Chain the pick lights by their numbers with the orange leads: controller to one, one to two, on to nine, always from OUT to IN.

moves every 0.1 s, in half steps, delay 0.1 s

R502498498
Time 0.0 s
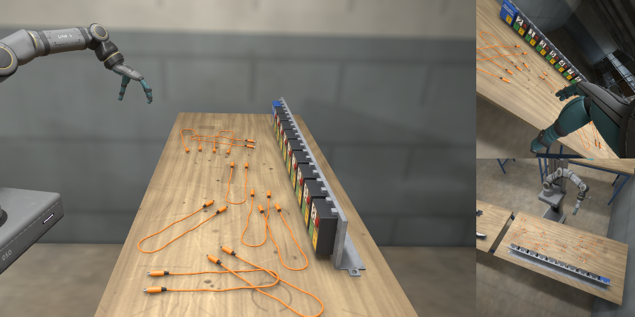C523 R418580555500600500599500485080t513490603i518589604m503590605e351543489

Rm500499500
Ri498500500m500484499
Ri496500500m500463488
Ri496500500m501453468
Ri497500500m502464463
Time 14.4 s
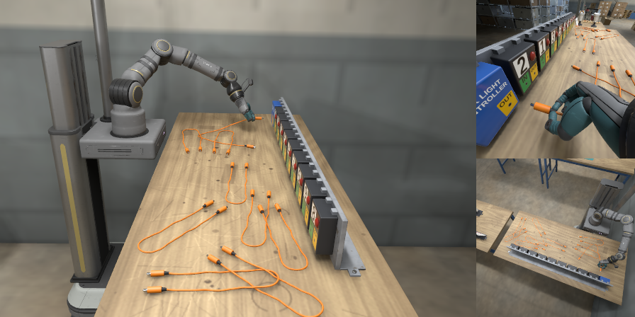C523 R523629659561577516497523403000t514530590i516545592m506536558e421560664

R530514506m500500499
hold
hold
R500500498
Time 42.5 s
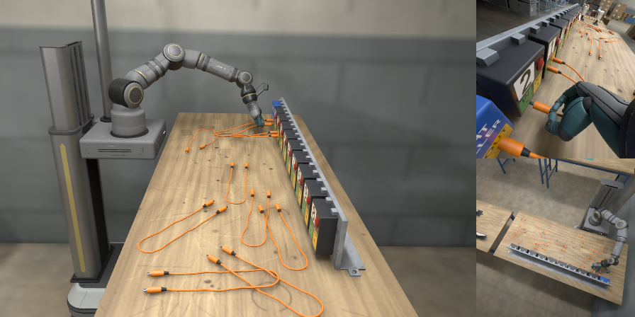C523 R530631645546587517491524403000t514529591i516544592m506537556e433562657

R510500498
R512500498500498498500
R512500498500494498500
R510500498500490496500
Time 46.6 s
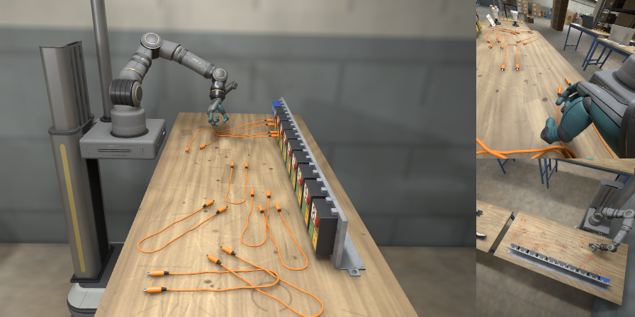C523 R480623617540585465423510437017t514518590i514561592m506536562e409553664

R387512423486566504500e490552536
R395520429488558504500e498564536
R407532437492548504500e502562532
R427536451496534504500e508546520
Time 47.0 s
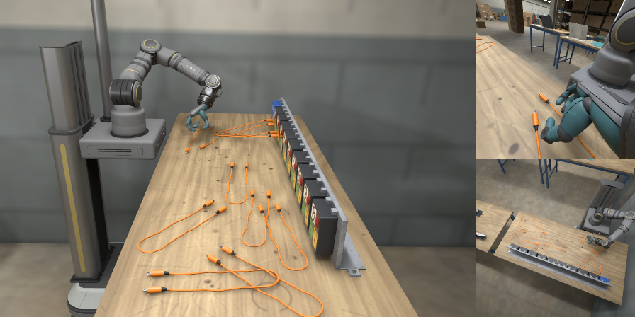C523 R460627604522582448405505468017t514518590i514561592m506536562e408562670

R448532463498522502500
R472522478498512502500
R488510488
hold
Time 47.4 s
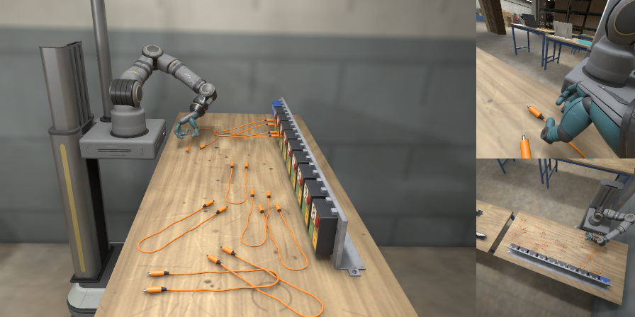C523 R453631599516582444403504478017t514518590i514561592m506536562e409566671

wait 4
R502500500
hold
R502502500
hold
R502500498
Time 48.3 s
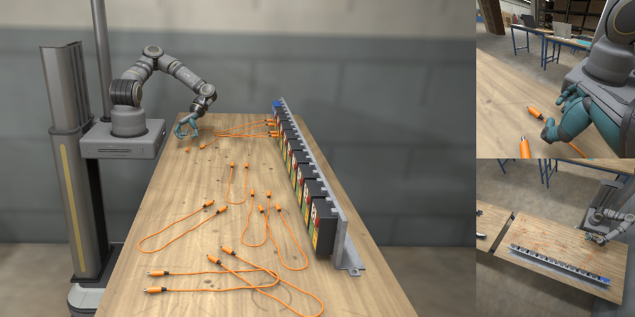C523 R453631599515582444403503478017t514518590i514561592m506536562e409566671

hold
Rt500502501i500497500
R502504496t501504501i501495500
R502508492500498500500i501495499
R504514490t501503500i501495500
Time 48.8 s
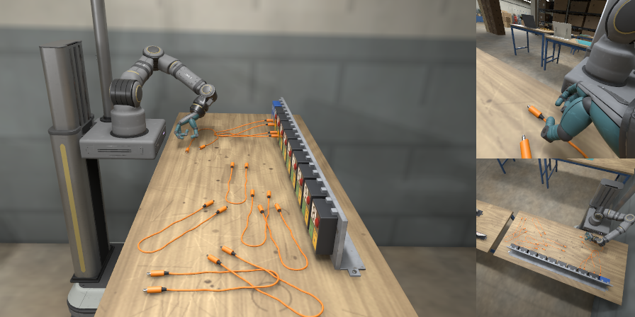C523 R454632599516582444403503477013t514521591i514557592m506536562e410566671

R504516486502498500500t500502500i500495500
R506520486502498500500t500502499i500496500
R506522484500496500500t500502500
R504524486500496500500t500503500
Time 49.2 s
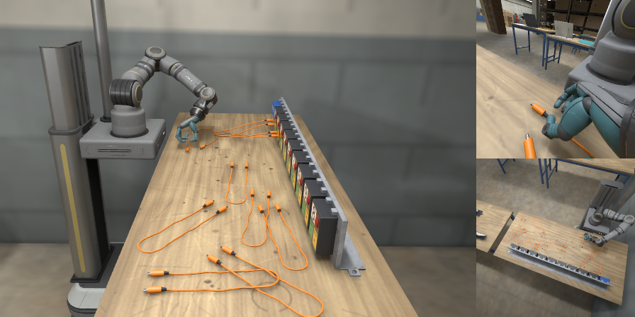C523 R454635596516582445403503476007t515524590i515552592m506536562e412568671

R504524486t500503500
R504522488t500500499i500498499
R504520490500498500500t500502499i501496499m500500498
R504514494t500499500i500499500m499500500
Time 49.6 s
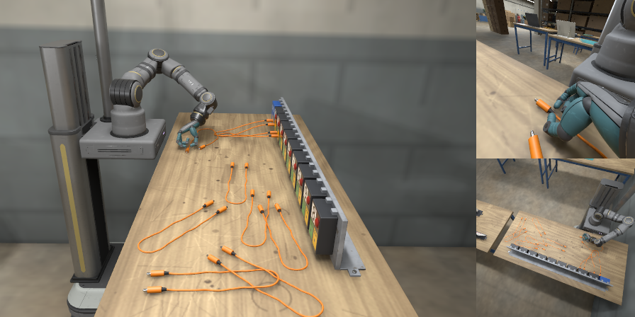C523 R455639594517582445403503475005t515526590i515550591m506536562e415570671

R502510496t500502499i500498499
Rt500501501i500502501
Ri500502501m500500501
Rt500501501
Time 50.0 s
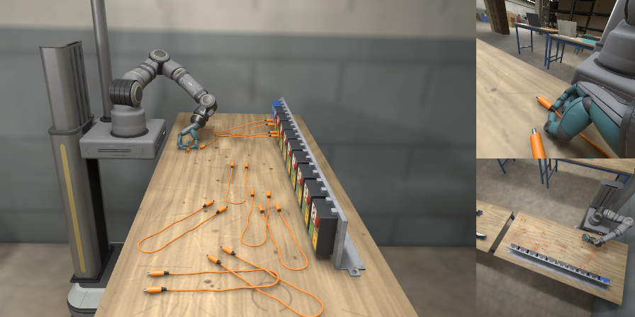C523 R455641594518582445403503474003t515527591i515550591m505536562e415570671

hold
R500502498
hold
Rt500503500i500498501
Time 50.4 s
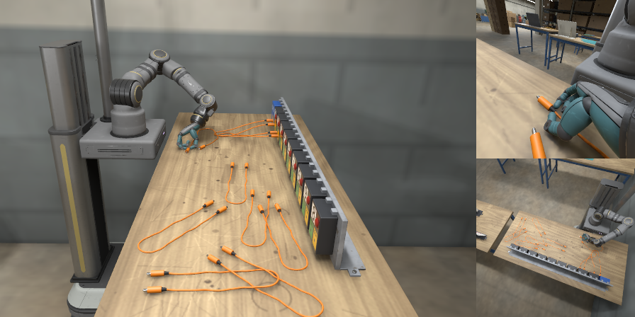C523 R455641594518582445403503474003t515528591i515551591m505536562e415570671

Rt500505500i500496501
R502504498i500495500
Rt499504500i500495500
Rt500501499i500498499
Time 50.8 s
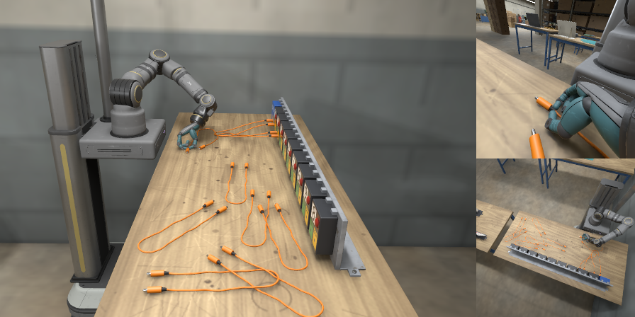C523 R455641594517582445403503474000t515531591i515548592m505536562e415570671

Rt500503498i500496498m500500498
Ri501496498m500500497
hold
R502500498m500500497
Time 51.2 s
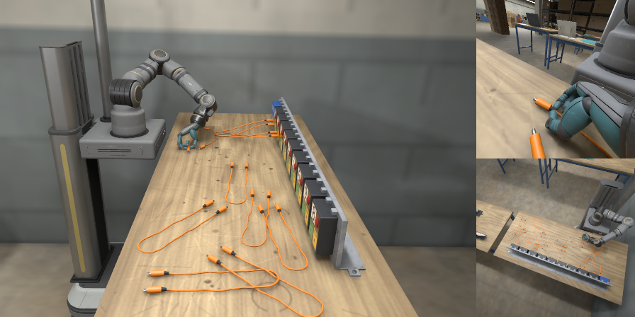C523 R455641594517582445403503474000t515532590i516547591m505536560e415570671

R502478498502498500500
R504454500502492498500
R520426510502474496500t500502499i500498499m500500498
R542418523504454494500m500501498
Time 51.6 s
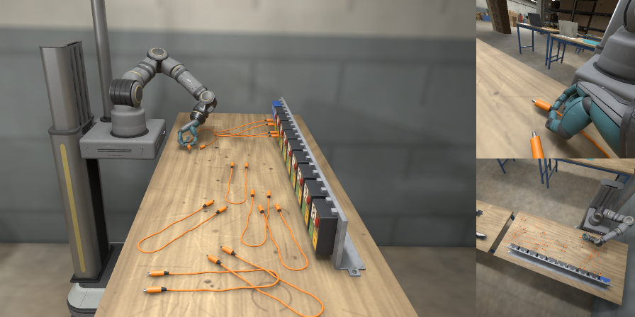C523 R456634595521582447405505469000t515531590i516547592m505536558e411566671

R575438541506440494500m500501499
R603468555508434494500i500497499
R619490563508432494500t500503499
R625498566508430494500i501497498m500500499
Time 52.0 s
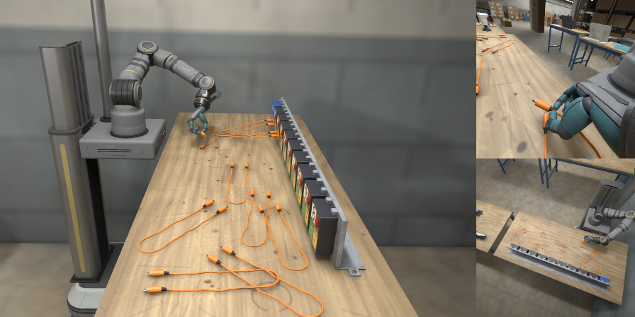C523 R473626604542583463424510436000t514531590i515547592m505537556e404561670

R625500566508430494500t501504498
R627500566510430492500
R627500566510428492500
R629500566510428492500
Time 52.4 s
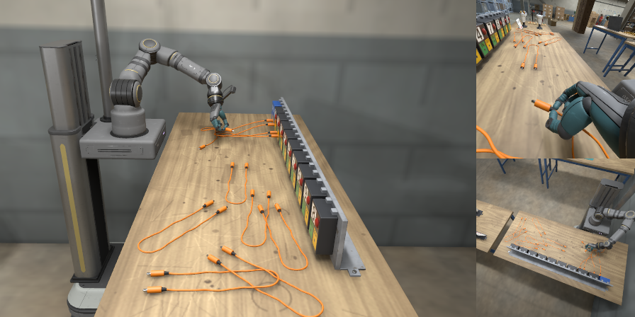C523 R495626617555583489458516411000t515532590i516547591m505537556e408558668

R627502564510430494500
R623504560510436494500
R609512553510448494500
R591520543508460496500
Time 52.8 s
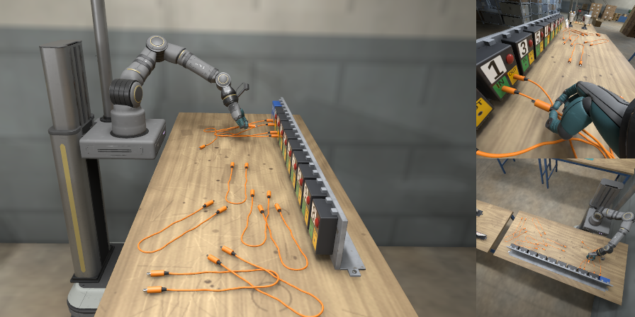C523 R517627629557581515496522402000t515532590i516547591m505537555e418555662

R570524531506474498500
R552524521504484498500
R532516512502492498500
Rt500503499i500497499
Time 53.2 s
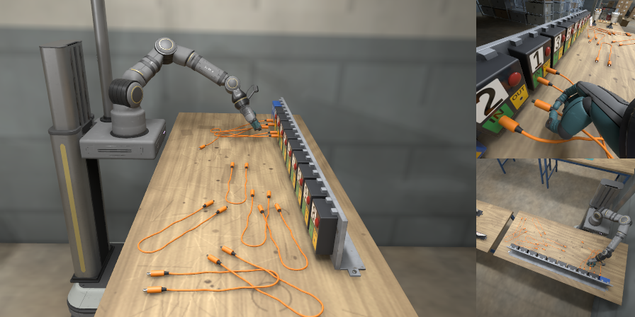C523 R527631635555580524508524403000t515532590i516547591m505537555e426557659

Rt500502499i500498499
Rm500500501
R500500498
hold
hold
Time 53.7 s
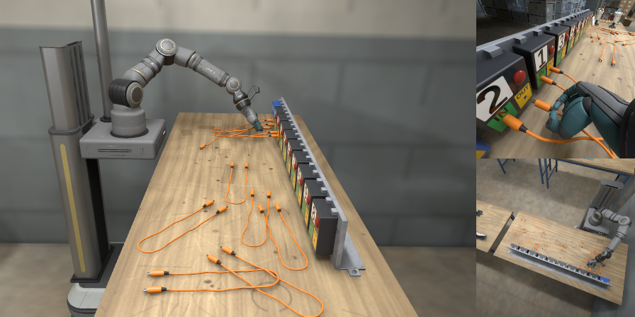C523 R528631635555580525508524403000t514532590i516547591m505537556e426557659

R510500500502504500500
R518498502502508498500
R522498504500508498500
R520498502
R516500500500502500500
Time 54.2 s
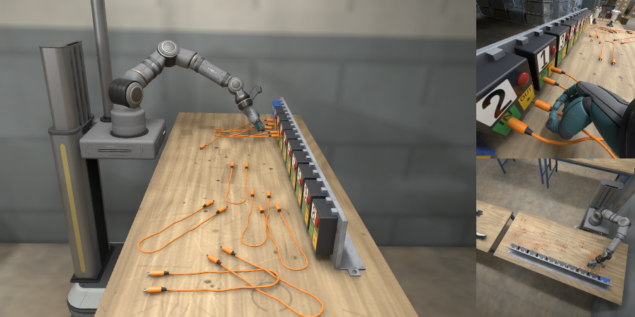C523 R531631636557579523505524403000t514532590i516547591m505537556e428560660

R516500498
R516500500
R518500502
R522500504
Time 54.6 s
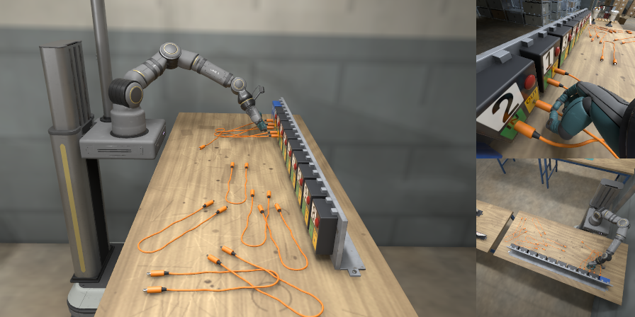C523 R533631636557579522504524403000t514532590i516547591m505537556e430562659

R524500504500500500500
Ri500497499
R516500502t501503499
Ri500496499
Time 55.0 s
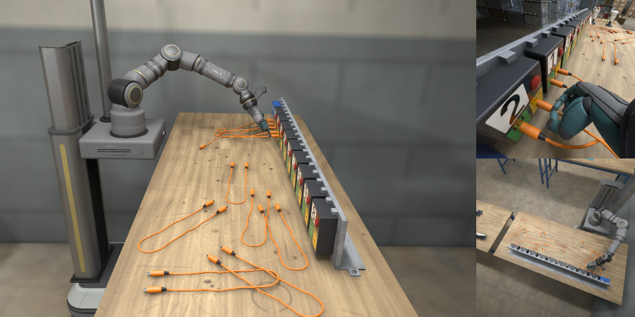C523 R534631636557579522504524403000t514532590i516547590m505537556e432563659

Rm500500499
R506500498
R500498496
R498498496
hold
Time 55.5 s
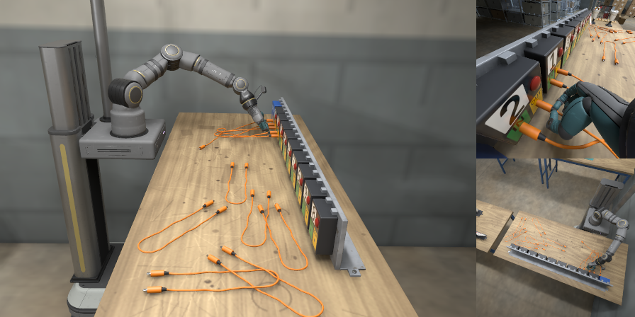C523 R534631636557579522504524403000t514532590i516547591m505537555e431562659

hold
Rt501502499i500497499
Rm500500501
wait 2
Rt501501500i500499500m500500501
R498496498t500494501i499507500m500500502
R486482498500498500500t499486501i498515500m500501503
R472468496500494500500t499485500i498517500m500501503
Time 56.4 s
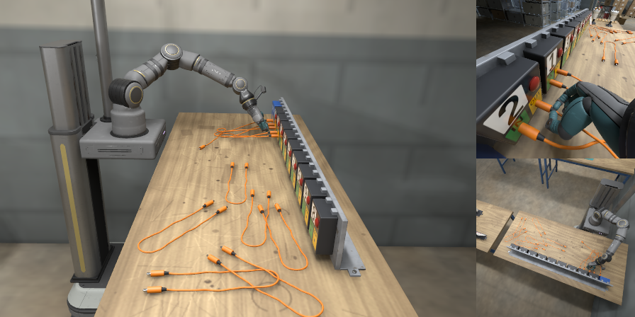C523 R534631636557579522504524403002t514529591i515550592m505537557e430561659

R448456493500474500500t499488500m500500504
R430454487498450500500
R426468481498426498500t500497500
R438486479498416498500m500499501
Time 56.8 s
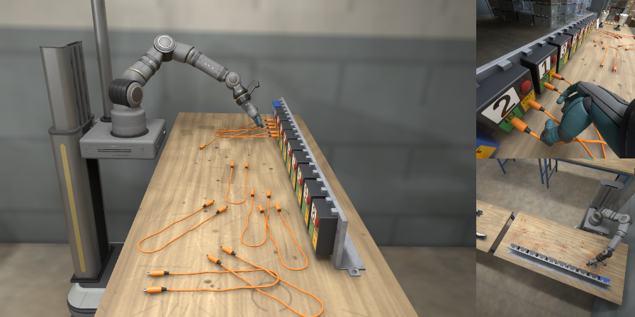C523 R524623635552579533523524406023t513515591i513565592m505537561e421545651

R458494481498428496500
R476492486498446496500t500499500
R484494490498460498500
R488498492498464498500
